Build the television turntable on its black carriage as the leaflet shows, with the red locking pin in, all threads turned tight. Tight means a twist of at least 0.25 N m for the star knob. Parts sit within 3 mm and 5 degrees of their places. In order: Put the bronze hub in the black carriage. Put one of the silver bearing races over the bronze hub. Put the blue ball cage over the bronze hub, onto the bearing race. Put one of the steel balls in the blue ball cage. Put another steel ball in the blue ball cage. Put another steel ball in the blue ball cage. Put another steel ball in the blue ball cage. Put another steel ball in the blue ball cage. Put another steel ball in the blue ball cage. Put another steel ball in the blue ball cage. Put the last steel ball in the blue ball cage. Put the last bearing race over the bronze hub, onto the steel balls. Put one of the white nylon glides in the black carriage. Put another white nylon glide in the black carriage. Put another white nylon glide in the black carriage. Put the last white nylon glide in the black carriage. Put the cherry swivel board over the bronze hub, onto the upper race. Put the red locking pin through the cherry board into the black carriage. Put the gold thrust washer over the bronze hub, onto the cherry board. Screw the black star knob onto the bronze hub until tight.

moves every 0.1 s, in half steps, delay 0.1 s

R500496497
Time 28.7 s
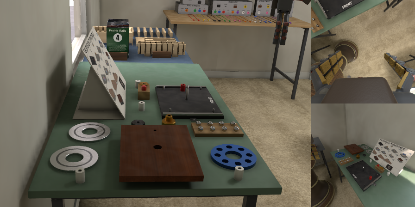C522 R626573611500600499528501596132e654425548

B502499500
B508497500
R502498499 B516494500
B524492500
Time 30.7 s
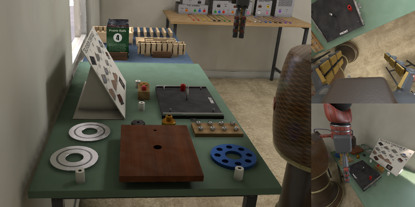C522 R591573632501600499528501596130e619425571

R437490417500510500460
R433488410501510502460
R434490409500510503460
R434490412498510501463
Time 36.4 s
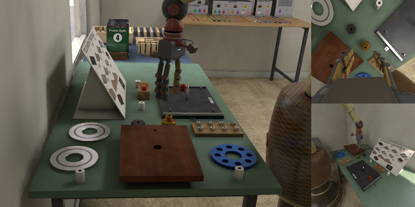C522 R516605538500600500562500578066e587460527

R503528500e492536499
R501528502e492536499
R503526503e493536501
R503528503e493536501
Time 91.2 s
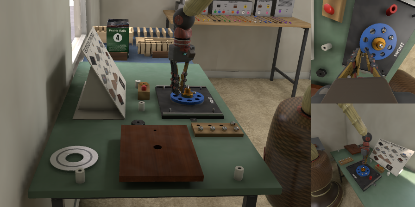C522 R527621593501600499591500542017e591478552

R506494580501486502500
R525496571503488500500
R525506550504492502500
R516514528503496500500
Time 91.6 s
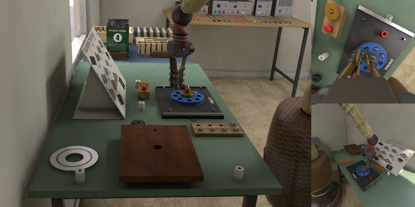C522 R528621609500600500586500551017e590482560

R508514509
R501504502500498500500
hold
hold
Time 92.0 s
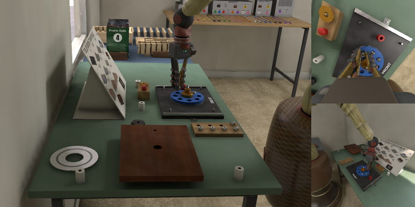C522 R529623612500600500585500552017e589484563

hold
hold
R500496494
hold
hold
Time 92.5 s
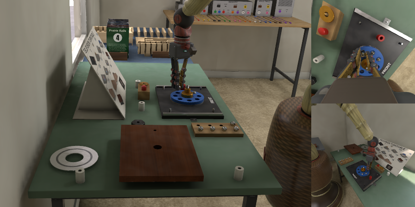C522 R529623612500600500585500552017e589483563

hold
R502508496
R502518496
R502522496
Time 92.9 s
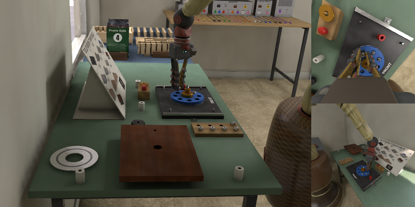C522 R529625611500600500585500552017e589484563

R500514497501500502510
R502506499500500500506
hold
R502496499
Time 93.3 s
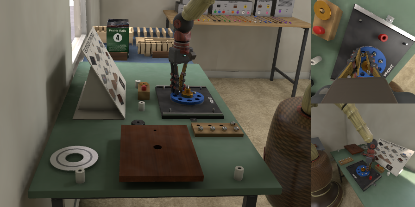C522 R529628611500600500585500552017e588486564

hold
hold
hold
hold
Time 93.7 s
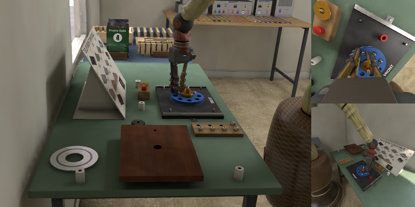C522 R529628611500600500585500552023e588486564

R502474499
R499454496
R490450482501494502500
R482466460500488500505
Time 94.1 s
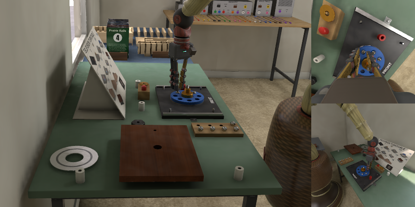C522 R529622611500600500585500553023e589483562

R478482432500480500500
R483494407500476500500
R504500391500474500500
R524502387500474500500
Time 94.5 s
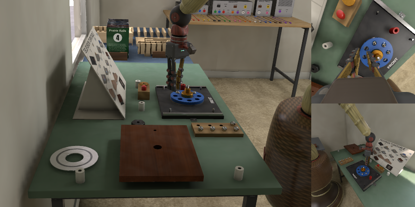C522 R525620595500600500576500564025e590480555

R535502388500472500500
R536504389498472501500
R536506389497474500500
R538504391499474498500
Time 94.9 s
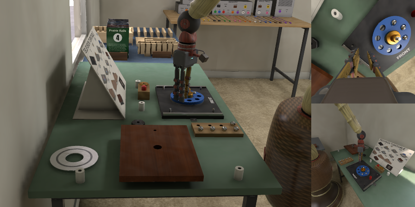C522 R532621572499600501562500578028e594474543

R539504389499472498500
R538504391497472500500
R539506392497472500500
R537506396497472500500
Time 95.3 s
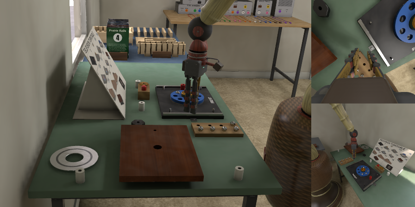C522 R539623549500600501546499589028e599471532

R530504416497478500500
R521502439497484500500
R514500470
R505498490497496500500
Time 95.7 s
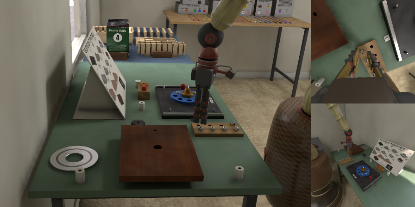C522 R545624533500600501532499595028e603469525

hold
hold
hold
hold
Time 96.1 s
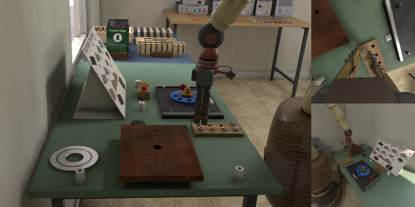C522 R545624532500600500531500595028e603469524

R503496503
R502496506
hold
hold
hold
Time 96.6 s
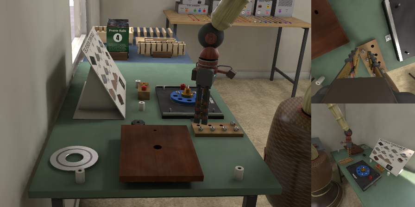C522 R545624533500600500531500595028e603469525

R502518499
R500536500
R501542502
R500530503
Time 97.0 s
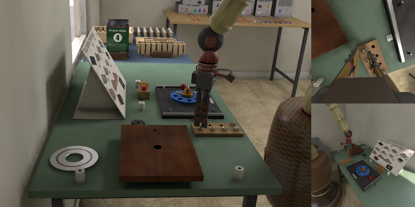C522 R545628533500600500531500595028e600471525

R504514502
hold
hold
R503498500500500500481
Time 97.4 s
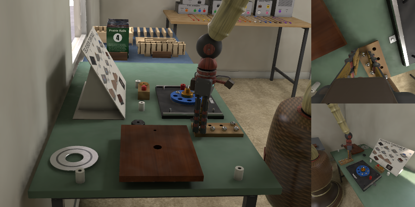C522 R545632533500600500531500595028e597473526

hold
hold
R501496502
hold
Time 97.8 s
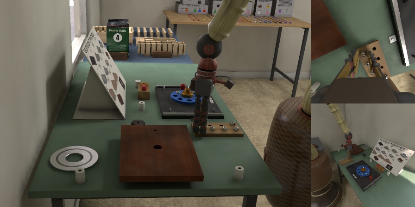C522 R545632533500600500531500595027e597473525

hold
hold
hold
hold
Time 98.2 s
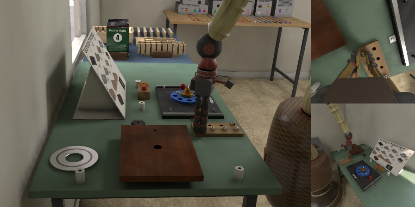C522 R545632533500600500531500595017e597473526

hold
R502476506
R499456514
R491454539
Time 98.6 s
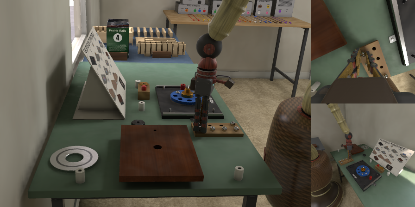C522 R545631533500600500531500595016e598472526

R485470566
R478482593
R472488609
R472490614503500500500
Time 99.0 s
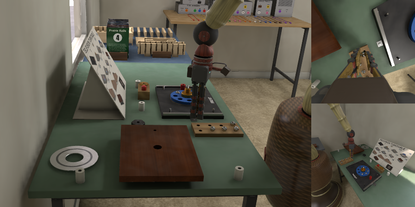C522 R541624545500600499531501595016e600471530

R473490613
R473488613
R473488613
R472490614
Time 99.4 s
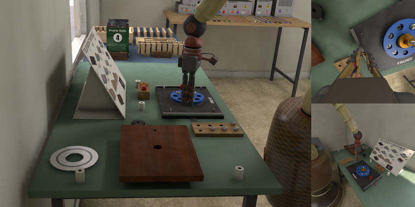C522 R535623569500600499531501595016e596474541

R471490613
R474490607
R477492596
R484504567
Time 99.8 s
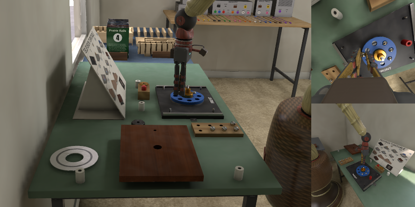C522 R529621592500600499531501595016e591478552

R490514538
R496512514
hold
hold
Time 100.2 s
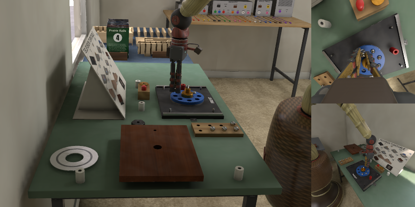C522 R526623602500600500531500595016e588482558

hold
hold
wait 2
R500496497
hold
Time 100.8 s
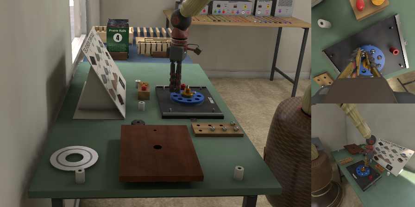C522 R526623602500600500531500595016e588482558

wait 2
R503508497
R503518497
R503522497
R502514499501500502510
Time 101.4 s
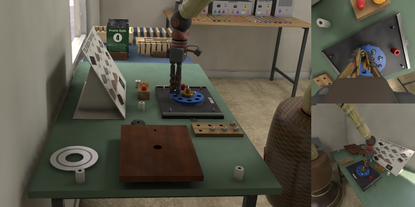C522 R526626602500600500531500595016e587483559

R502506499501500502506
hold
hold
hold
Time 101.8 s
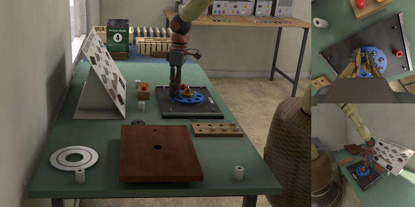C522 R526628602500600500531500595016e587484559

hold
hold
hold
R503478497
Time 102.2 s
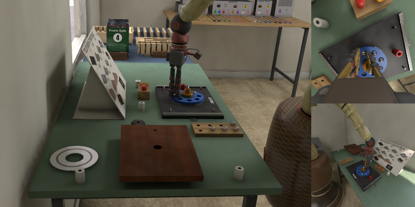C522 R526628602500600500531500595022e587484559

R503458495
R504452483
R508466467500498500505
R517484440499496498500
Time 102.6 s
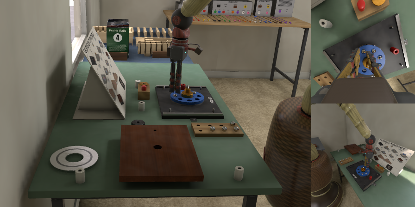C522 R527622601499600501531500595023e590481556

R526496417499494498500
R535502403500494500500
R540502399500494500500
R544502401500494500500
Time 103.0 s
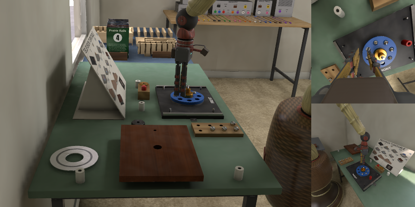C522 R531621585500600501528499596028e594476548

R544504404499494498500
R542504405497494500500
R544504404497494500500
R547504404497494500500
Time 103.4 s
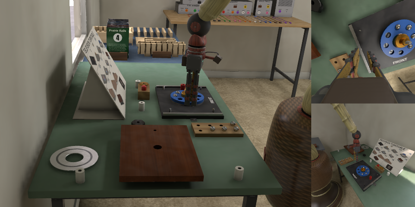C522 R540622565500600501524499597028e600471538

R547502404497494500500
R546502407497494500500
R543502412499494498500
R536502429
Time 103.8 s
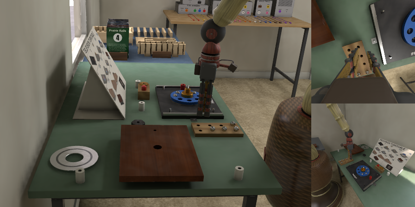C522 R549623545500600501519499598028e607468529

R526502451497496500500
R515500474
hold
hold
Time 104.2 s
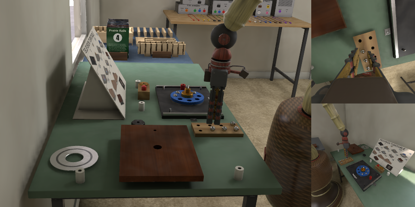C522 R555624533500600501517499599028e610467524

hold
hold
hold
R503496503
hold
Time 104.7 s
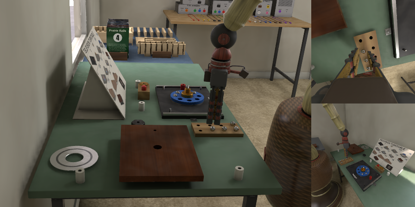C522 R555624533500600500517500599028e610467524

hold
hold
R503518503
R504536502
